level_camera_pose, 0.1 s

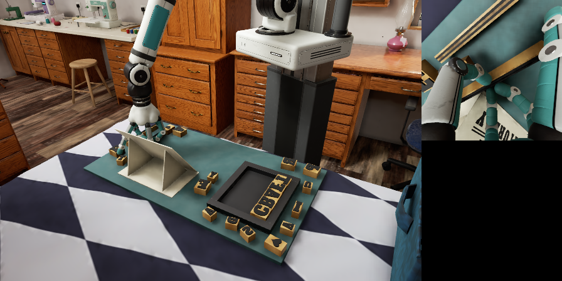R -239 533 883, 0 100 0, 84 0 -54, 10, tips 0 -14 133, 102 -33 138, 7 10 133, -7 10 133, -103 -33 138. Base. Camera 567, -2 52 86, 100 4 0
R440633471500600500584500446010t500500500i500500500m500500500r500500500l500500500 B500500500

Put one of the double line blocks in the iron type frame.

R441627472500600500584500446000t500503498i499500500m499498498r502497498l503501502
